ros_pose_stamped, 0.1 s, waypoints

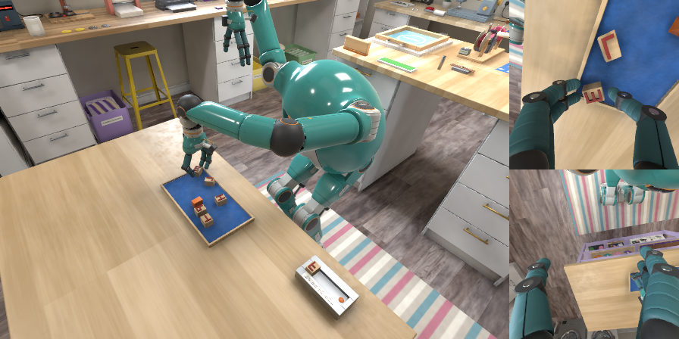R 292 -230 303, 0 0 -100, 0 100 0, 126, tips 0 -75 146, 12 74 147, -12 74 147. L 563 -9 36, 0 -1 -100, 90 43 -1, 40, tips 0 29 145, 12 -28 147, -12 -28 147. Base. Camera 807 711 686, -41 -63 -66, -85 53 3
right_pose: {position: {x: 0.2919, y: -0.2305, z: 0.3026}, orientation: {x: 0.000, y: 1.000, z: 0.000, w: 0.000}}
right_gripper: {position: 0.1261}
right_thumb: {thumb_x: 0.0000, thumb_y: -0.0749, thumb_z: 0.1456}
right_index: {index_x: 0.0115, index_y: 0.0736, index_z: 0.1467}
right_middle: {middle_x: -0.0115, middle_y: 0.0736, middle_z: 0.1467}
left_pose: {position: {x: 0.5632, y: -0.0086, z: 0.0356}, orientation: {x: 0.534, y: 0.846, z: -0.005, w: 0.000}}
left_gripper: {position: 0.0396}
left_thumb: {thumb_x: 0.0000, thumb_y: 0.0288, thumb_z: 0.1451}
left_index: {index_x: 0.0115, index_y: -0.0279, index_z: 0.1467}
left_middle: {middle_x: -0.0115, middle_y: -0.0278, middle_z: 0.1467}
base: {forward: 0.0000, left: 0.0000, turn_left: 0.000}

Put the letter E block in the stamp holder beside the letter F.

left_pose: {position: {x: 0.5631, y: -0.0085, z: 0.0356}, orientation: {x: 0.535, y: 0.845, z: -0.002, w: 0.002}}
left_gripper: {position: 0.0367}
left_thumb: {thumb_x: 0.0000, thumb_y: 0.0258, thumb_z: 0.1451}
left_index: {index_x: 0.0115, index_y: -0.0277, index_z: 0.1467}
left_middle: {middle_x: -0.0115, middle_y: -0.0228, middle_z: 0.1467}
base: {forward: -0.0001, left: 0.0002, turn_left: 0.000}
